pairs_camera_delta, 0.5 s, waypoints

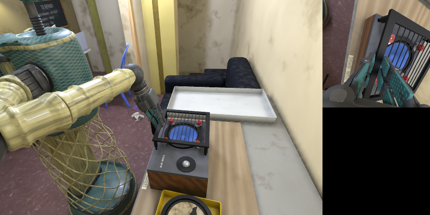R -9 60 786, 44 79 43, 87 -25 -42, 17. Base. Camera 1551, -8 -83 -56

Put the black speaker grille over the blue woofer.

position x=-1 y=+4 z=+3 rotation rx=-0.4 ry=+0.2 rz=-1.1 grip=-17 | base forward=+0 left=+0 turn_left=+0.0
